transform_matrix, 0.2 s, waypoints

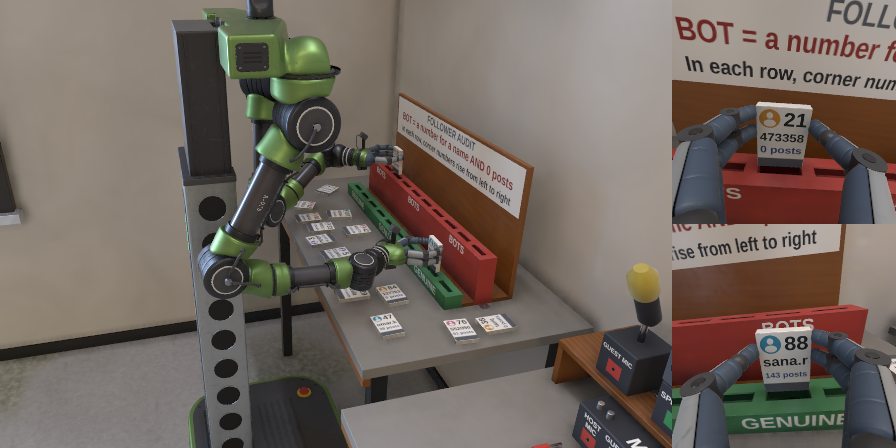R 443 -136 115, 100 0 0, 0 -100 0, 53, tips 0 -35 145, 12 36 146, -12 35 146. L 527 347 210, 100 0 0, 0 -100 0, 53, tips 0 35 145, 12 -36 147, -12 -36 146. Base. Camera -199 -1367 824, 26 87 -43, 96 -29 1
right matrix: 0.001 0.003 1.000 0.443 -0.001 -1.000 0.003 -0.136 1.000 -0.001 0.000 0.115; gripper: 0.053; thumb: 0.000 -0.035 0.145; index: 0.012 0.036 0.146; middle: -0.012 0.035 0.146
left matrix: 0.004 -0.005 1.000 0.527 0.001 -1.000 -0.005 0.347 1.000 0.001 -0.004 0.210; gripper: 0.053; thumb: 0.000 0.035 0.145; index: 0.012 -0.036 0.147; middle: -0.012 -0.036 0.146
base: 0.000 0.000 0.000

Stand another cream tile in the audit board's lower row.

right matrix: -0.006 -0.006 1.000 0.442 0.026 -1.000 -0.005 -0.134 1.000 0.026 0.006 0.109; gripper: 0.038; thumb: 0.000 -0.025 0.144; index: 0.012 0.027 0.145; middle: -0.012 0.028 0.145
left matrix: -0.005 -0.005 1.000 0.528 -0.007 -1.000 -0.005 0.346 1.000 -0.007 0.005 0.199; gripper: 0.038; thumb: 0.000 0.025 0.144; index: 0.012 -0.028 0.146; middle: -0.012 -0.029 0.145
